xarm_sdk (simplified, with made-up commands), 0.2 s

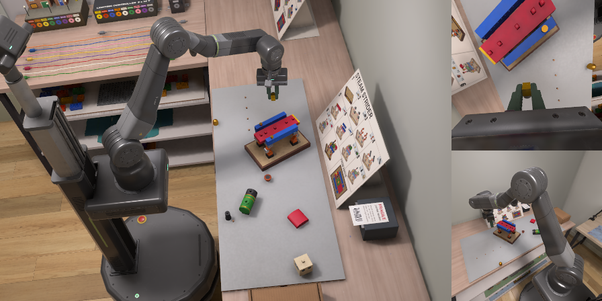R 612 212 183, 0 0 -100, -99 14 0, 15. Base. Camera 524 -1143 1548, -6 63 -77, 99 -5 -12
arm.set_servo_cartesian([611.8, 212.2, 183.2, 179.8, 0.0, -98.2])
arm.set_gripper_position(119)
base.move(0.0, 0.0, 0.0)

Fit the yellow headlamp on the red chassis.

arm.set_servo_cartesian([636.7, 182.1, 183.3, 179.8, -0.1, -119.2])
arm.set_gripper_position(0)
base.move(0.0, -0.1, 0.0)
